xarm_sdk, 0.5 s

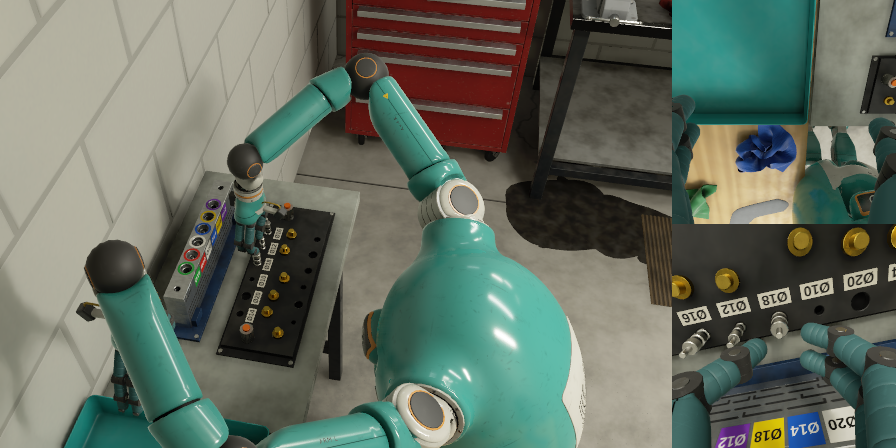R 481 -217 83, 0 3 -100, 11 99 3, 25, tips 0 -22 145, 12 21 146, -12 20 146. L 468 257 335, 0 0 -100, 0 -100 0, 126, tips 0 75 145, 12 -74 147, -12 -74 147. Base. Camera 42 757 1305, 17 -65 -74, -97 -24 -1
right.set_servo_cartesian([480.8, -216.9, 83.1, 178.6, -0.1, 173.9])
right.set_gripper_position(167)
right.move_thumb(0.0, -21.6, 145.3)
right.move_index(11.5, 20.7, 146.3)
right.move_middle(-11.5, 19.8, 146.1)
left.set_servo_cartesian([468.3, 256.7, 334.9, 179.9, -0.1, 0.0])
left.set_gripper_position(850)
left.move_thumb(0.0, 75.1, 145.4)
left.move_index(11.5, -74.1, 146.5)
left.move_middle(-11.5, -74.1, 146.5)
base.move(0.0, 0.0, 0.0)

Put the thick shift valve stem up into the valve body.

right.set_servo_cartesian([476.5, -220.2, 67.8, 178.9, -0.4, 171.9])
right.set_gripper_position(168)
right.move_thumb(0.0, -20.9, 145.2)
right.move_index(11.5, 21.2, 146.4)
right.move_middle(-11.5, 19.4, 146.0)
left.set_servo_cartesian([468.8, 256.9, 334.7, 179.9, -0.1, 0.0])
base.move(0.0, -0.1, 0.0)
